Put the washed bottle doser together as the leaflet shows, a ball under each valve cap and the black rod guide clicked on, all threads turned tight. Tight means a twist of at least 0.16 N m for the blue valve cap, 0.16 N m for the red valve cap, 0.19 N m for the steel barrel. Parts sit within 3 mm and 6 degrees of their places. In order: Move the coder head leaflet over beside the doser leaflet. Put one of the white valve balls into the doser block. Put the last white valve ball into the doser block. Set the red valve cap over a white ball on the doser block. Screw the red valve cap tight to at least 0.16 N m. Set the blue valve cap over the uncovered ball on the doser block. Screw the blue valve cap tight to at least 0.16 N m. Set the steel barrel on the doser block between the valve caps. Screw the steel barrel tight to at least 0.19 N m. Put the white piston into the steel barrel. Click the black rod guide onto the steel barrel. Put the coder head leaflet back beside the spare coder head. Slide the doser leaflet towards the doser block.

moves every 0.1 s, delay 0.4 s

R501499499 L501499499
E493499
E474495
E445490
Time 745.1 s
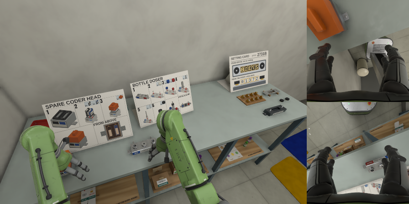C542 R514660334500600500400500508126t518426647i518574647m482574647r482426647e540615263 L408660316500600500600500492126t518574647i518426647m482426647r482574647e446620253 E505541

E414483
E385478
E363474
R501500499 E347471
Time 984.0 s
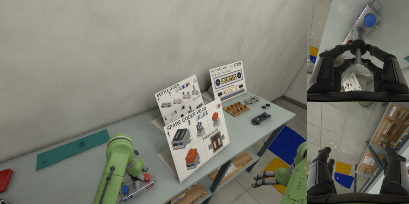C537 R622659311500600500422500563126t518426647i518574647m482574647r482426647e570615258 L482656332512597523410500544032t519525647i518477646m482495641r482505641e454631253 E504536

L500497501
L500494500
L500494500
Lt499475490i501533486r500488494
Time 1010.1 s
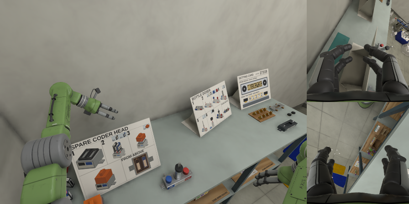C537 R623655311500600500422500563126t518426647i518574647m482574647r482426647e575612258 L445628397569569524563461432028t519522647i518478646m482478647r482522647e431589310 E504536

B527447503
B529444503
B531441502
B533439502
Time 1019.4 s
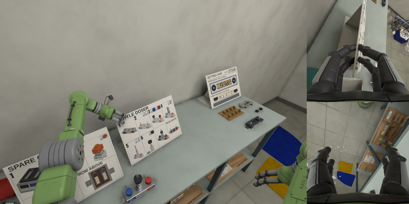C537 R622656311500600500422500563126t518426647i518574647m482574647r482426647e571612256 L457642401569569524562462432000t519505645i518493646m482493646r482506645e433596311 E504536

Lt500501500i500499499m500499499r500501499
Lt500504500i500496499m500497499r500504499
Lt500511501i500490499m500490500r500511500
Lt500516500i500485499m500485500r500515500
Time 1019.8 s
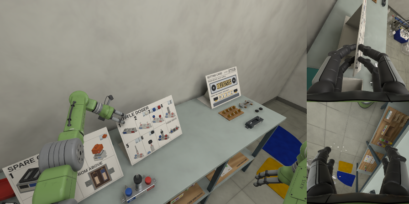C537 R622655310500600500422500563126t518426647i518574647m482574647r482426647e570612256 L457642401568569524563462432000t519507646i518491648m482491647r482508647e433596311 E504536

Lt500518500i500483500m500482500r500518501
Lt500514500i500486500m500485500r500515500
Lr500510500
Lt500504500i500496500r500505500
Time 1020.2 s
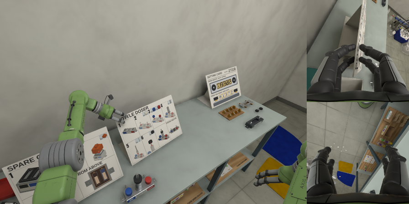C537 R622655310500600500422500563126t518426647i518574647m482574647r482426647e570612256 L457641401568569524563462432010t519512646i518486646m482487646r482512646e433596311 E504536

hold
hold
hold
hold
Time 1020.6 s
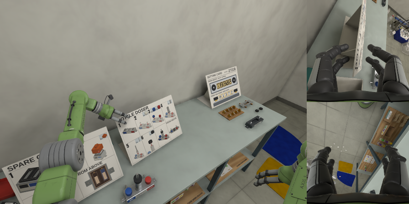C537 R622655311500600500422500563126t518426647i518574647m482574647r482426647e571612257 L457641401568569524563462432048t519532646i518468646m482468646r482532646e433596311 E504536

hold
L499499498
L494494498
L488488497
L483483495
L481481493
L482476490
L484471485
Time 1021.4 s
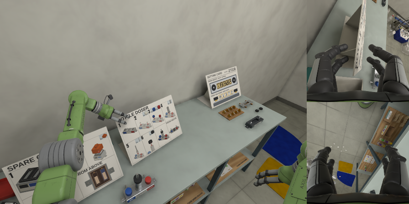C537 R622655310500600500422500563126t518426647i518574647m482574647r482426647e570612256 L455640401568569524563462432049t519533646i518468646m482467646r482532646e432595311 E504536

L492469478
L502469473
L509475474
L512483479
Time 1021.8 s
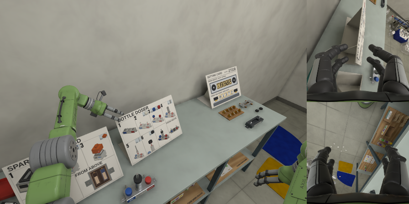C537 R622655310500600500422500563126t518426647i518574647m482574647r482426647e571612256 L448630398568569525563462432049t519533646i518468646m482467646r482532646e429590308 E504536

L509491487
hold
L500499499
hold
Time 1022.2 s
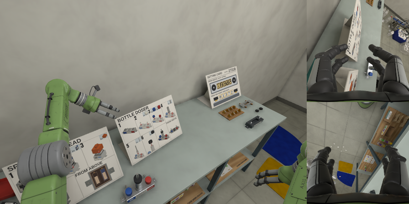C537 R622655311500600500422500563126t518426647i518574647m482574647r482426647e571612257 L448620389568569525563463432050t519533646i518468646m482467646r482533646e430589301 E504536

hold
hold
hold
hold
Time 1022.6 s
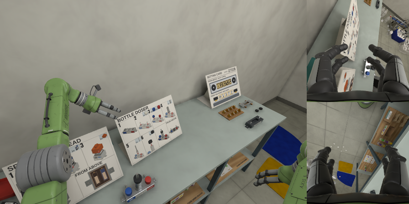C537 R622655311500600500422500563126t518426647i518574647m482574647r482426647e570612257 L450618386568569525563462432050t519533646i518468646m482467646r482533646e431588299 E504536

hold
hold
hold
hold
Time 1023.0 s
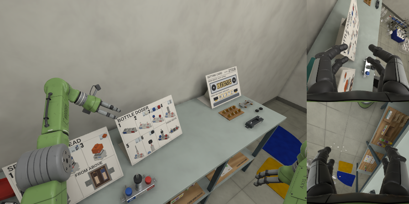C537 R622655311500600500422500563126t518426647i518574647m482574647r482426647e571612257 L450617386568569524563462432050t519533646i518468646m482467646r482533646e431588299 E504536

hold
hold
hold
hold
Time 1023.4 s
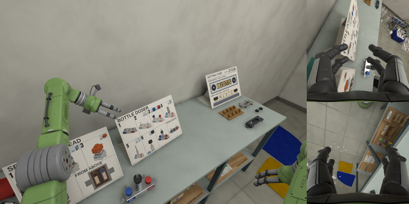C537 R622655311500600500422500563126t518426647i518574647m482574647r482426647e571612257 L450617386568569524563462432050t519533646i518468646m482467646r482533646e431588299 E504536

hold
hold
hold
hold
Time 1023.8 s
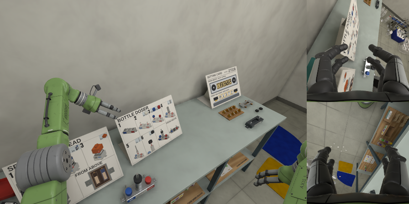C537 R622655311500600500422500563126t518426647i518574647m482574647r482426647e571612257 L450617386568569524563462432050t519533646i518468646m482467646r482533646e431588299 E504536

hold
hold
hold
hold
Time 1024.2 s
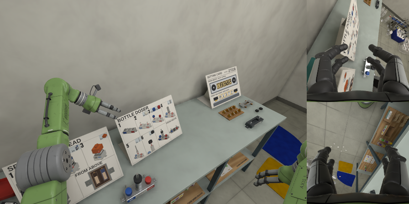C537 R622655311500600500422500563126t518426647i518574647m482574647r482426647e571612257 L450617386568569524563462432050t519533646i518468646m482467646r482533646e431588299 E504536

done
